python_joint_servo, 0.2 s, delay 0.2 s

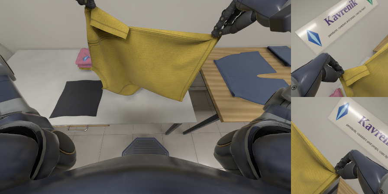R joints 58 82 -22 122 74 -99 30, 425 -224 1254, 49 13 -86, 83 23 50, 0, tips 15 43 124, 22 48 125, 6 50 126, -13 47 122, -27 49 109. L joints 45 102 -24 113 75 -102 43, 420 137 1323, 47 -17 -87, -82 28 -50, 0, tips 12 -46 123, 21 -46 124, 4 -54 127, -13 -47 121, -28 -49 110. Torso joints 569. Base. Head 0 60. Camera 100 0 1413, 50 0 -87, 0 -100 0
right.servo_j([1.016, 1.436, -0.391, 2.136, 1.293, -1.724, 0.526])
right.gripper.move(0.000)
right.move_thumb(0.015, 0.043, 0.124)
right.move_index(0.022, 0.048, 0.125)
right.move_middle(0.006, 0.050, 0.126)
right.move_ring(-0.013, 0.047, 0.122)
right.move_little(-0.027, 0.049, 0.109)
left.servo_j([0.779, 1.782, -0.417, 1.971, 1.306, -1.779, 0.749])
left.gripper.move(0.000)
left.move_thumb(0.012, -0.046, 0.123)
left.move_index(0.021, -0.046, 0.124)
left.move_middle(0.004, -0.054, 0.127)
left.move_ring(-0.013, -0.047, 0.121)
left.move_little(-0.028, -0.049, 0.110)
torso.move(0.569)
base.move(0.000, 0.000, 0.000)
head.move(-0.002, 1.048)

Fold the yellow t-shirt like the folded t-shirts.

right.servo_j([1.017, 1.435, -0.391, 2.137, 1.293, -1.724, 0.526])
right.gripper.move(0.001)
right.move_thumb(0.019, 0.077, 0.105)
right.move_index(0.018, 0.029, 0.115)
right.move_middle(0.005, 0.039, 0.120)
left.servo_j([0.779, 1.782, -0.417, 1.972, 1.305, -1.779, 0.749])
left.move_thumb(0.019, -0.076, 0.106)
left.move_index(0.018, -0.029, 0.115)
left.move_middle(0.005, -0.041, 0.120)
left.move_ring(-0.012, -0.047, 0.122)
left.move_little(-0.028, -0.050, 0.110)
head.move(0.000, 1.046)
